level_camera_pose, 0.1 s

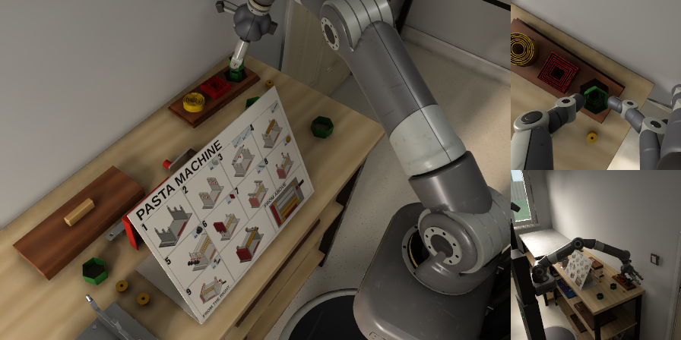R -7 823 1042, -28 96 9, 20 -3 98, 35, tips 0 -30 176, 30 116 164, 0 29 178, -30 116 164. Base. Camera 915, 4 79 61, 100 -5 0
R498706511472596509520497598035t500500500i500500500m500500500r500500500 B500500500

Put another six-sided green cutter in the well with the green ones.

R498706511472596509520497598020t500502499m500497499r500500499
